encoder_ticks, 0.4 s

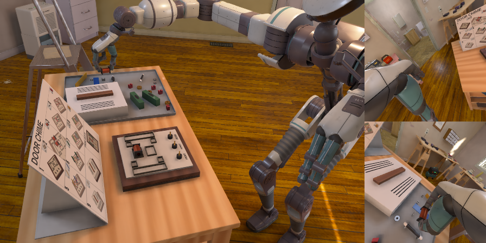R joints 124 100 -91 92 86 -52 6, 596 -789 91, 0 0 -100, 98 -22 0, 21, tips 21 29 153, 23 86 154, 9 56 78. L joints 128 70 -65 129 76 -94 61, 617 291 294, 0 0 -100, -100 -9 0, 119, tips 22 14 152, 30 -130 154, 6 -130 154. Torso joints 317. Base. Camera 1180 470 732, -54 -62 -57, -78 63 5
3464,3185,1011,3097,3027,1459,2119,21,21,29,153,23,86,154,9,56,78,3505,2848,1306,3519,2908,980,2737,119,22,14,152,30,-130,154,6,-130,154,317,0,0,2048

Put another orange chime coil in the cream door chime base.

3450,3162,1049,3180,3078,1433,2050,6,22,43,150,25,72,151,9,56,78,3505,2848,1306,3519,2908,981,2737,119,22,14,152,30,-130,154,6,-130,154,317,0,0,2048
